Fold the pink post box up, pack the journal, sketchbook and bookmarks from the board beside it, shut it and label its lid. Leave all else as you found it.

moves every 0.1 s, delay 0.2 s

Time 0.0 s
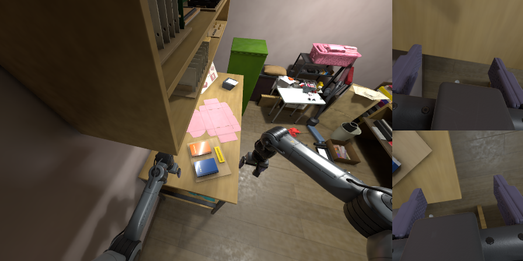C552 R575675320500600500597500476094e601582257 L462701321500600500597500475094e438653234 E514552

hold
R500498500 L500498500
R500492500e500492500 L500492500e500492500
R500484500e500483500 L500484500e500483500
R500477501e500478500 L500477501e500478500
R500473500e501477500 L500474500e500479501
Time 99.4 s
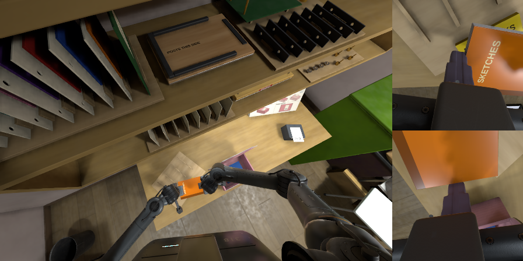C569 R515725244495600498471500596000e593637248 L474725232504600501595496530000e410639172 E495569

hold
R487496494498499504500
R487496493 L512497505
hold
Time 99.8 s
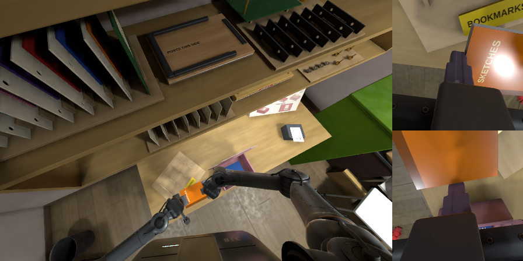C569 R517725241496600499460500592000e595636248 L478725223504600502591495541000e407638173 E495569

hold
hold
hold
B501495502
B502485505
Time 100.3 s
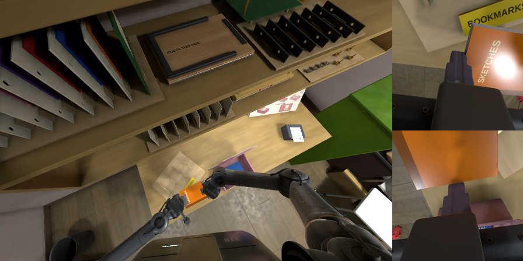C569 R517725241496600498459500591000e595636248 L478725223504600502591495541000e407638172 E495569

B503473510
B505462514
B507452517
B508445520
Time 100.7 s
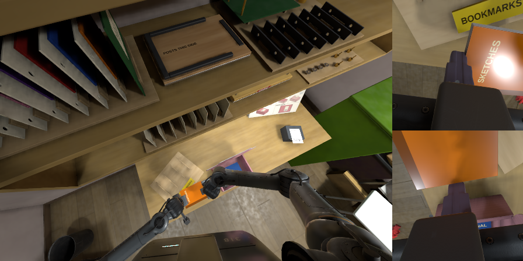C569 R517725241496600498459500591000e597636249 L478725223504600502591495541000e410638172 E495569

B508440522
B509437522
B509437522
B509440522
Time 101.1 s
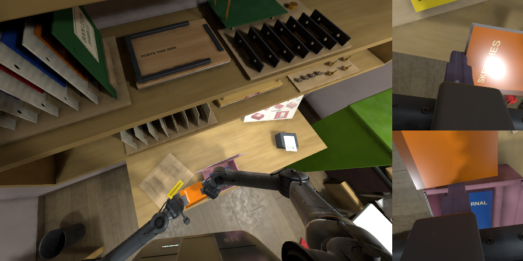C569 R517725241496600498460500591000e598636249 L478725223504600502591495541000e411638172 E495569

B508444521
B507451518
B506459515
B504469511
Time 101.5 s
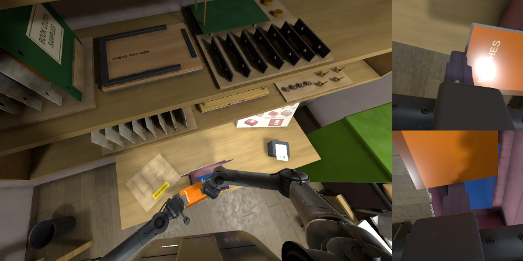C569 R517725241497600498459500591000e597636249 L478725223504600502591495541000e410638172 E495569

B502481507
B501493503
hold
hold
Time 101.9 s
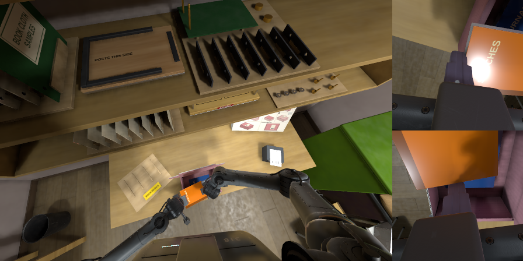C569 R517725241497600498459500591000e594636248 L479725223504600502591495541000e407638172 E495569

hold
hold
hold
R501497505498506505500 L523497524502506496500
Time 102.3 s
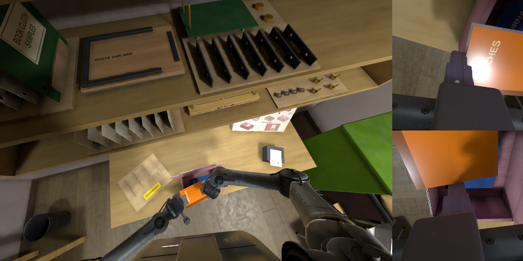C569 R517725241496600498459500591000e595636248 L478725223504600502591495541000e407638172 E495569

R514500516498512505500 L533500542502512496500
R517510520499512504500 L537511546502512495500
R507522513499508505500 L530523534502509496500
R497529504498504505500 L521528519502505496500
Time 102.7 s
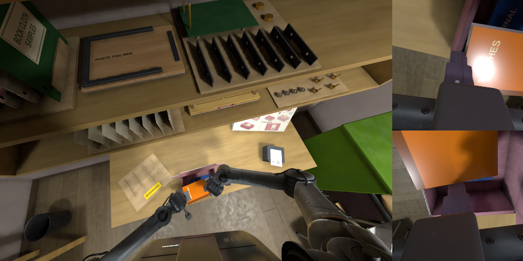C569 R524726247496600499470500595000e602633247 L484726233505600501595495531000e418644178 E495569

R492529500 L517528511
R486523497 L512523505
R486516496 L512516504
R487512496 L513511504
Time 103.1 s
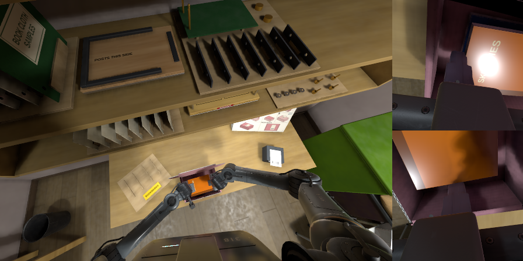C569 R529739250496600499475500597000e601634246 L487740239504600501597496525000e424647184 E495569

R487510496 L512508504
R489506496 L510505503
R491504497 L507502502
R497501498 L502501501
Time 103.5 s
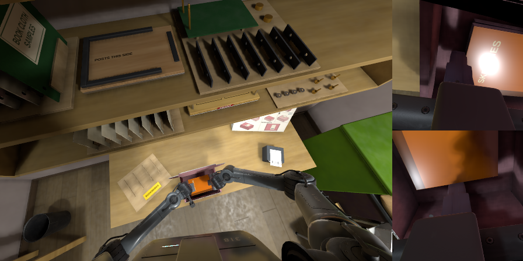C569 R529745250496600499475500597000e599635246 L487746240505600501597495525000e426647185 E495569

R502497499 L497499499
R504488500 L496490499
R503478501 L497479499
R501468498e515489503 L500468498
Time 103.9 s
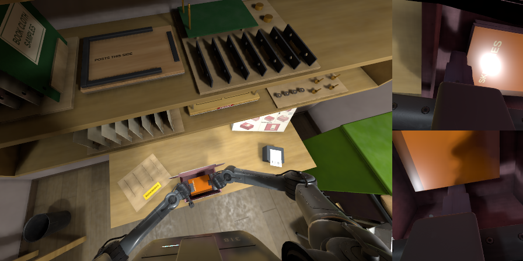C569 R529745250493600498475500597000e602634246 L487745239508600502596492525000e424646183 E495569

R501461493e516488503 L501461494
R503459489e517490499 L503459489
R504463486e515492497 L504463485
R503478489 L502478490
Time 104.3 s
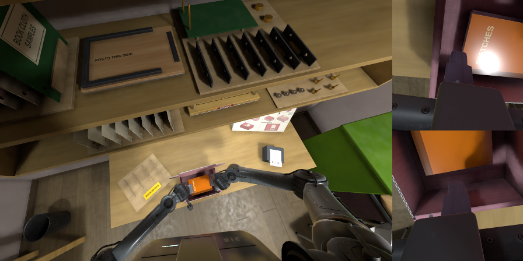C569 R530730248492600498475500597000e609629246 L487730237508600502596491525000e419644177 E495569

L501493497
R500500500 L500499500
R500500500
R501500499500502500500 L496500499500500500540
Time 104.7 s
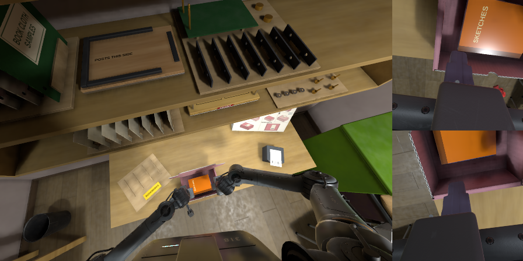C569 R531722245492600498475500597000e611628246 L488722234508600502596491525000e416643176 E495569

R507498496499513501500 L479501495500500500540
R512496491498524503500 L460501489500501500540e484484473
R514496489498528503500 L451500486500507500540e482480470
R515496490498528503500 L450500487500513501540e482480474
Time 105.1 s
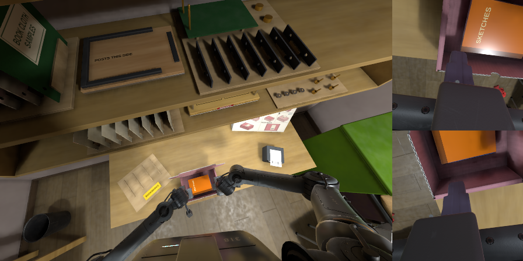C569 R533721244490600498489501599000e615627242 L481722233508600502596492525000e413639170 E495569

R515495491498529503500 L450500488500521502540
R516496490498529503500 L451501489501527503540
R515496490498529503500 L450504493501530503527
R515496490498528503500 L449508498500531503500
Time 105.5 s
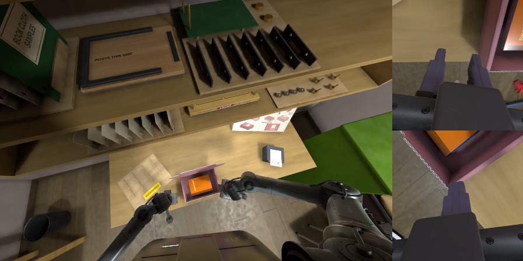C569 R540719239486599500532505595000e625621233 L459722227507600501600493500048e403630162 E495569

R515495491498528503500 L453514506500530502500
R515496491498527503500 L457519513500529502500
R514496491498522503500 L464521517501527503500
R513497492499516502500 L471520517501523502500
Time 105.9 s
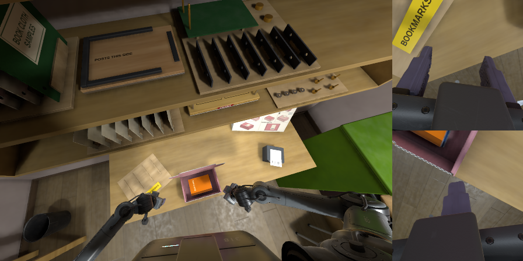C569 R546717235482598504569510572000e632615225 L438727227503600500589497455068e390625170 E495569

R509497495500509501500 L479515515500517501500
R505498496 L486510511500512501500
R503499498 L494506505500507501500
hold
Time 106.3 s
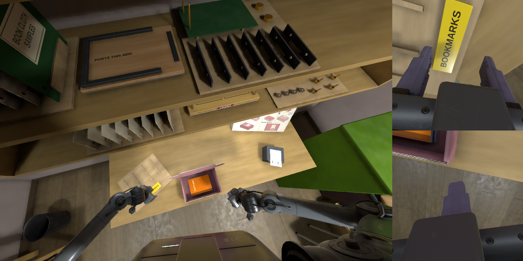C569 R551716232481598506582512556000e636611221 L426734234500600500571499429068e386625179 E495569

L500500501
hold
hold
hold
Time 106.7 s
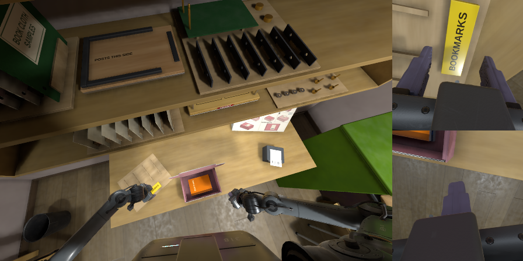C569 R551716231481598506582512556000e636610221 L425735235500600500568500426068e386626180 E495569

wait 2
R499501500
Re499500505
R500500500
L500500500
L500507500
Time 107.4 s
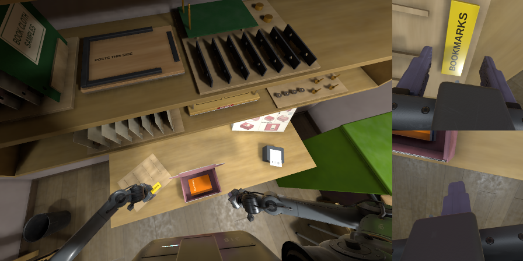C569 R551716232481598507582512556000e636611223 L425735235500600500568500427068e386626180 E495569

L500520500
L501527500500500500492
L500524500
L499517500500500500460
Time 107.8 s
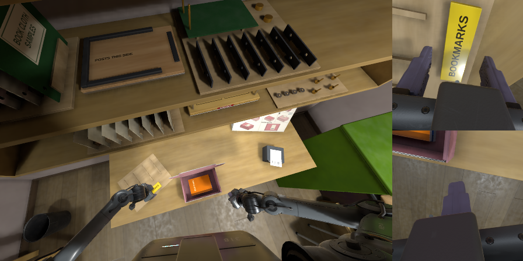C569 R551716231481598506582512556000e636610223 L425743235500600499568500427068e389629181 E495569

L499511499500500500460
L500506500501500500460
L500502500500500500460
hold
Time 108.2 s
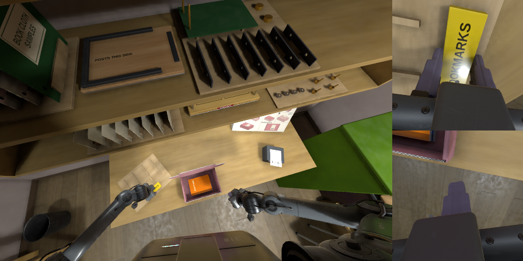C569 R551716231481598506582512556000e636610223 L425748235500600500568500427039e391631182 E495569

hold
L500500500
L500498499
L501489500
L500476500
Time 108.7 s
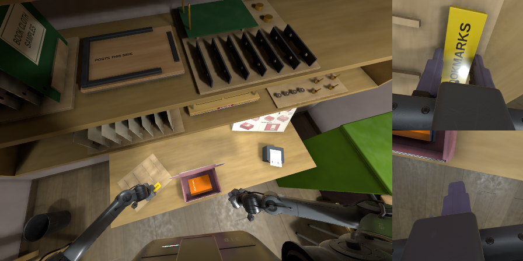C569 R551716231481598506582512556000e636610223 L425747235500600500568500427038e390630182 E495569

L499476500
L499488500
L501498500
hold
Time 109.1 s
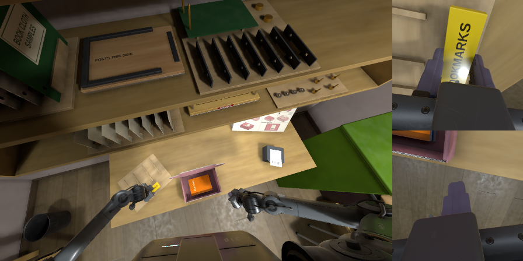C569 R551716231481598506582512556000e636610223 L425739235500600499568500427038e387627180 E495569

hold
hold
hold
L499500500
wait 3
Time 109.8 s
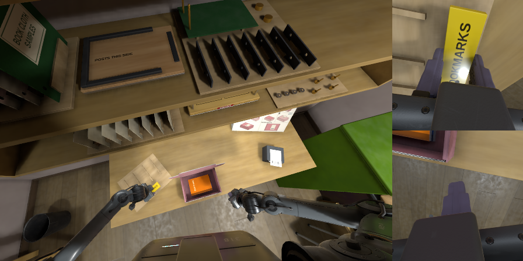C569 R551716231481598506582512556000e636610223 L425740235500600499568500427038e387627180 E495569

L515482493500503500500
L530465486500506500500
L541465487500509500500
L547473493500511500500
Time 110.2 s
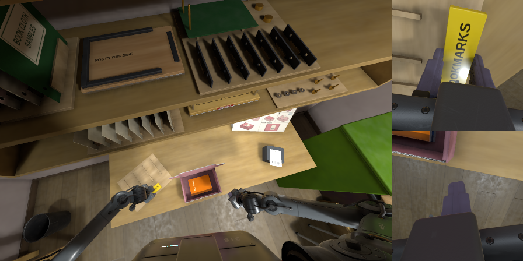C569 R551716231481598506582512556000e636610223 L431732232500600500565500424038e386625178 E495569

L553484500500512500500
L555493506500513500500
L557498510500513500500
L557500511500512500500
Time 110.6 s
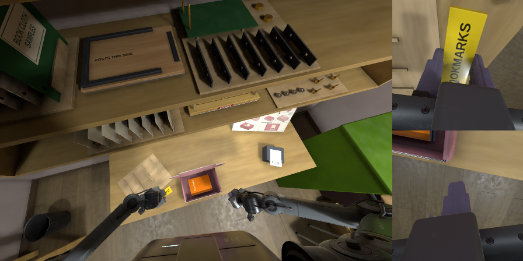C569 R551716231481598506582512556000e636610223 L454724231500600500550500413038e394632180 E495569

L556500511500512500500
L555500513500512500500
L555500514500510499500
L555500514500508499500
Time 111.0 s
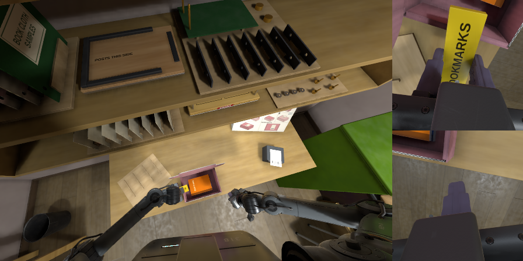C569 R551716231481598506582512556000e636610223 L478724237499600500533500405038e410643190 E495569

L554505514500505500500
L550512514
L537522510
L521531505
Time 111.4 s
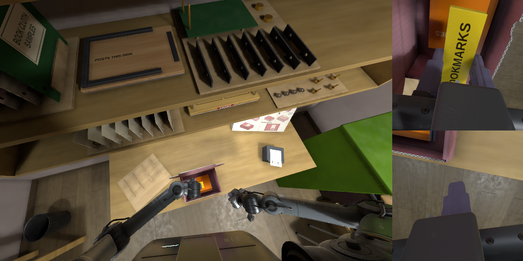C569 R551716231481598506582512556000e636611222 L502727243499600500525500403038e428649203 E495569

L508530502
L502523501
L499517500
L499513500500500500524
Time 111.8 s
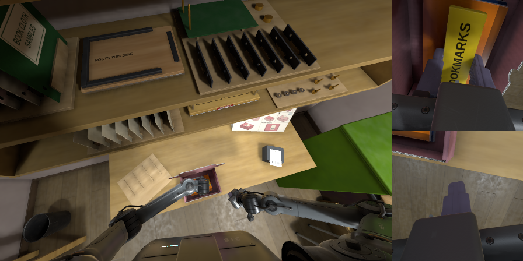C569 R551716231481598506582512556000e636610223 L508739245499600500525500403038e433649212 E495569

L500508499
L500503500
hold
L500499500
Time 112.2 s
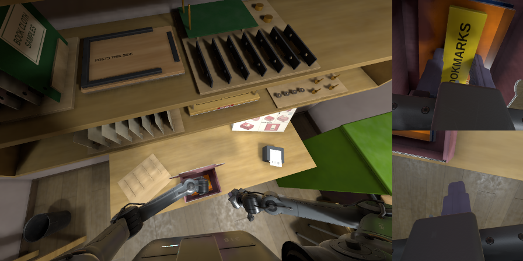C569 R551716231481598506582512556000e636610223 L508742245499600500525500403048e434649213 E495569

L500485500
L500473500
L499468499
L498467498500498500500
